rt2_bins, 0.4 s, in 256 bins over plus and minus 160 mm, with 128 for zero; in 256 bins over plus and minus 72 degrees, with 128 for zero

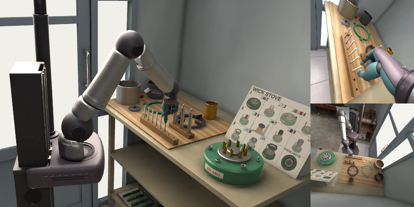R 478 305 111, 2 5 -100, 31 95 6, 9, tips 15 30 124, 15 64 125, 6 43 74, -10 41 66, -22 39 59. Base. Camera 64 -1126 776, 22 90 -37, 97 -22 6

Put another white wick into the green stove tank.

0 128 128 128 128 128 128 251 128 133 128 129 122 128 128 128 128 128 128 128 128 128 128 128 128 128
